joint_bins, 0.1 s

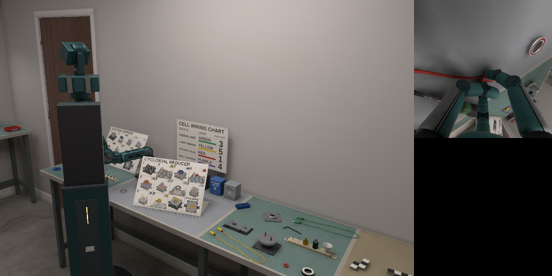R joints 75 13 82 -7 -86 -144, 197 -318 874, 17 44 -88, 31 82 48, 18, tips 0 22 124, 12 7 155, -14 8 155. Torso joints 812. Base. Camera -1899 -174 1805, 92 -26 -28, -27 -96 3

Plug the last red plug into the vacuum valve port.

128 128 128 128 128 128 4 128 128 128 126 126 126 128 128 128 128 128 128 128
